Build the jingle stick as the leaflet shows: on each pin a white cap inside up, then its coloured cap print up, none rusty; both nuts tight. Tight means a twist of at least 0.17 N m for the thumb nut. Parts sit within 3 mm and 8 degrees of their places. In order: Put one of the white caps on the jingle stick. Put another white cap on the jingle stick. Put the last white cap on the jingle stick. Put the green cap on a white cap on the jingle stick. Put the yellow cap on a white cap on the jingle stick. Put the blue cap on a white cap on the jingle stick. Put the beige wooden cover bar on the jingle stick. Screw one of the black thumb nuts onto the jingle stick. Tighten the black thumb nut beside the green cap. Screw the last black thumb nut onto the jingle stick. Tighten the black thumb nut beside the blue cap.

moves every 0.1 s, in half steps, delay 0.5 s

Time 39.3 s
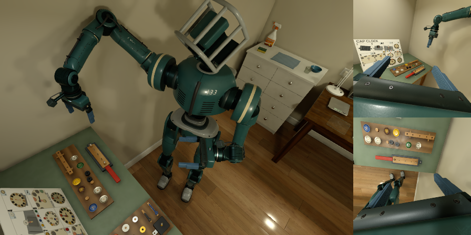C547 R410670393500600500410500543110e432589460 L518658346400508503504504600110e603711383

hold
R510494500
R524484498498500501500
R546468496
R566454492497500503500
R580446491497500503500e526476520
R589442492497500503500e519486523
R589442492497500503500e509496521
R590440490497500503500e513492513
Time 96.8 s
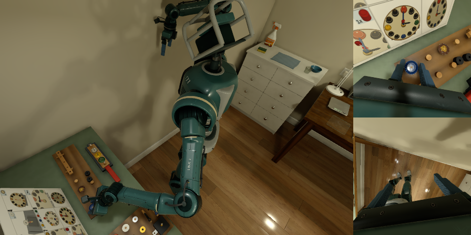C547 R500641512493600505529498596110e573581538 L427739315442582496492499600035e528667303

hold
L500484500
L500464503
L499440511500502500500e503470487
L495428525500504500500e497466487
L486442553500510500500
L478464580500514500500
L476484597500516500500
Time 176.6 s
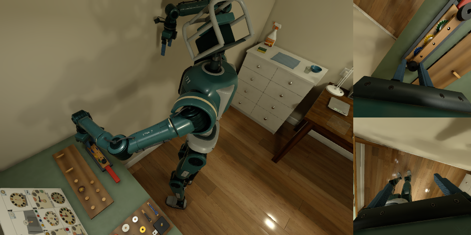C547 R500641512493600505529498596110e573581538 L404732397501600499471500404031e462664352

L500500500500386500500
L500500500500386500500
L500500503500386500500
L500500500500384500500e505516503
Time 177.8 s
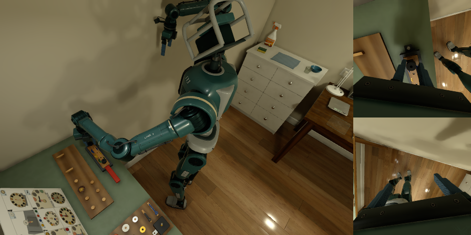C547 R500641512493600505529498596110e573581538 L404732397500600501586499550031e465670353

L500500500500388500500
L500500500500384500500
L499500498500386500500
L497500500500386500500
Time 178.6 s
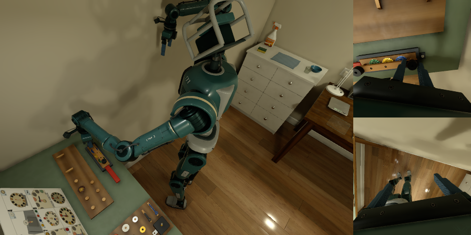C547 R500641512493600505529498596110e573581538 L404731397499600500442499581031e467676355

L500500500502386499500e510520518
L500500500501384502500
L500500497500392500500
L500500500500432500500
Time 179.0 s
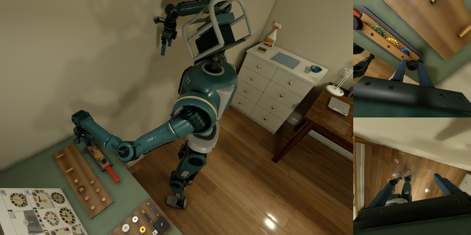C547 R500641512493600505529498596110e573581538 L404731397499600500401499512031e468678357

L500500500500474500500
hold
hold
L500500500500502500486
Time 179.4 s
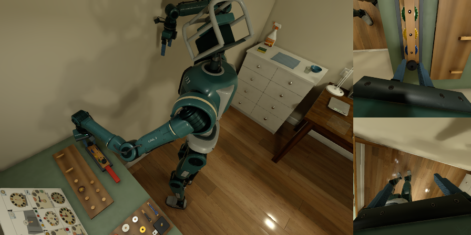C547 R500641512493600505529498596110e573581538 L404732397500600499424500436031e470682361

hold
L500500500500500500500
hold
L500500500500508500500
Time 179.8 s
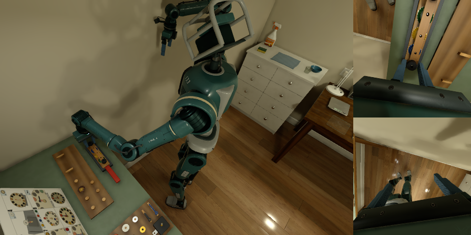C547 R500641512493600505529498596110e573581538 L404732397500600499432499427031e470683361

L500500500500544500500
L500500500500584500490
L500500500500604500500
L500500500498608501500
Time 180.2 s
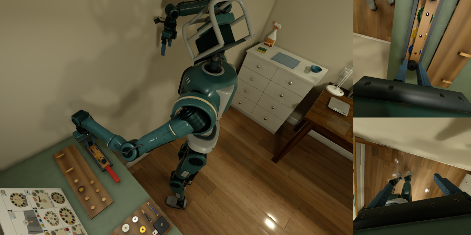C547 R500641512493600505529498596110e573581538 L404732397500600499431500427024e470683361

L500500500498608501500
L500500500499608498500
L501502502499608498500e495488494
L501502502500610500500
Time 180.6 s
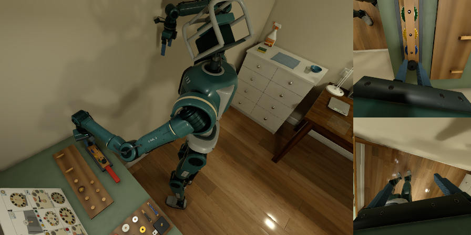C547 R500641512493600505529498596110e573581538 L404732397500600500405500470024e469680359

L501502502500608500500
L501502502500610500500
L501502502500610500500
L501502502500610500500
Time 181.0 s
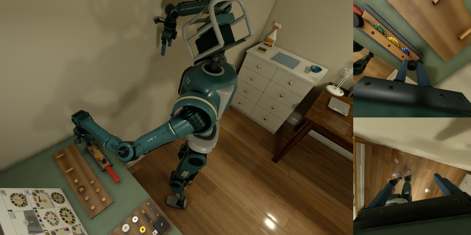C547 R500641512493600505529498596110e573581538 L404731397500600500407500538024e468678356

L501502502500608500500
L501502502500608500500
L503502500500610500500e499496496
L503502500500610500500
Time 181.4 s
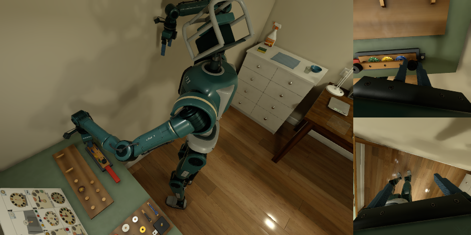C547 R500641512493600505529498596110e573581538 L404731397500600500472500596024e466674354

L503502500500608500500
L501504502500608500500
L501504502502610499500
L501504502502610499500
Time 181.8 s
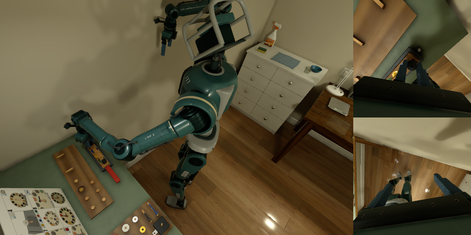C547 R500641512493600505529498596110e573581538 L404731397500600500549500587024e465671353

L501504502500608500500
L501504502500610500500
L501504502500608500500
L501504502500604500500
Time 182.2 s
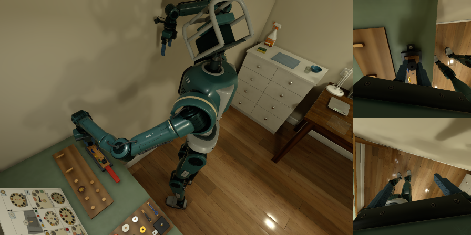C547 R500641512493600505529498596110e573581538 L404731397500600500596500527024e464669353

L501504502500586500500
L501504502502562499500
L501504502502552499500
L498504501500546500500
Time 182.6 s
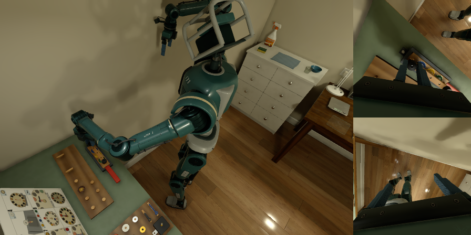C547 R500641512493600505529498596110e573581538 L404731397501600500587499451024e463666352

L498504501500528500500
L498502501500510500500
hold
hold
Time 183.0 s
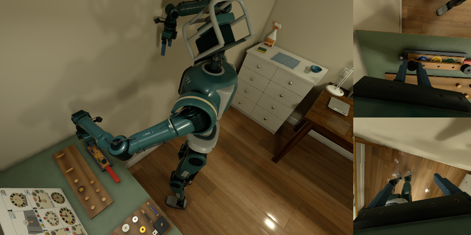C547 R500641512493600505529498596110e573581538 L404731397501600500551499414024e462665352

L498502501501518502500
L498502501501536502500
L498502501500544500500
L498502501500542500500
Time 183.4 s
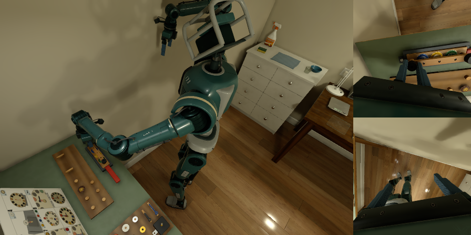C547 R500641512493600505529498596110e573581538 L404731397501600500540499408023e462665352

L498502501500526500500
L498502501500512500500
hold
hold
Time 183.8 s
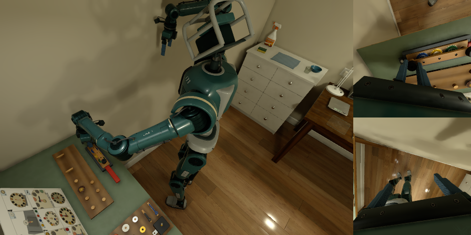C547 R500641512493600505529498596110e573581538 L404731397500600500525500403023e462664351

L498502501501502502511
hold
L498502501
hold
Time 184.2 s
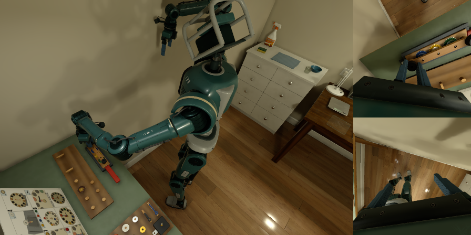C547 R500641512493600505529498596110e573581538 L404731397501600500510500401023e462664351

L500498500
L500482500
L500462500500500503536e501494489
L498436501501500514500
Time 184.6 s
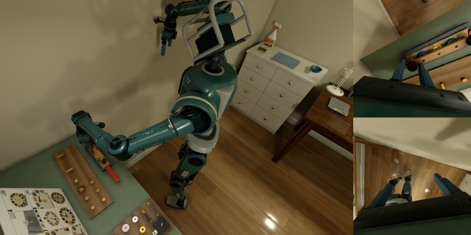C547 R500641512493600505529498596110e573581538 L404732397500600500510500400034e462664351

L502420499504500527500
L506410492506500536500
L516414484508500538500
L531432469508500535500
L547458456508500532500
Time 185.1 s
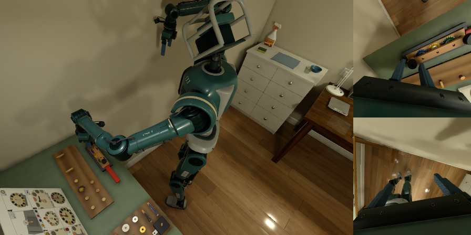C547 R500641512493600505529498596110e573581538 L404726397498600500509500400045e463662348

L547480456505500522500
L536494468502500512500
L519500485501500504500
hold
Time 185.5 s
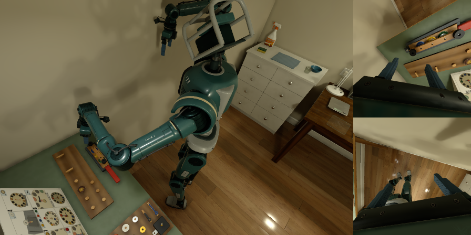C547 R500641512493600505529498596110e573581538 L406708395472596504508507401070e469657331

hold
hold
hold
hold
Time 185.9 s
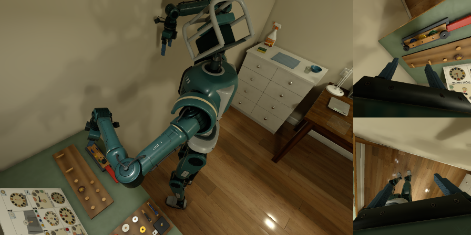C547 R500641512493600505529498596110e573581538 L414704386459591507507511401070e478654319

hold
hold
hold
hold
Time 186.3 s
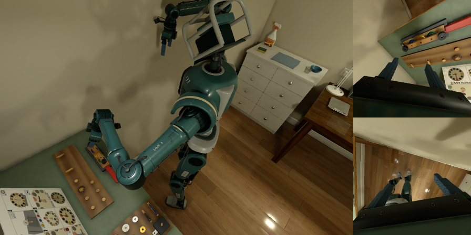C547 R500641512493600505529498596110e573581538 L414704386459591507507511401070e478654319

hold
hold
hold
hold
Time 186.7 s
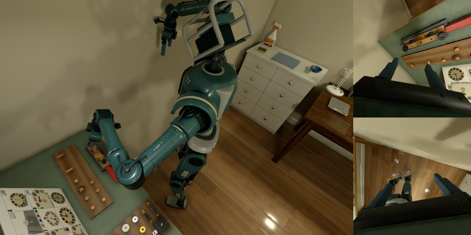C547 R500641512493600505529498596110e573581538 L414704386459591507507511401070e478654319

done
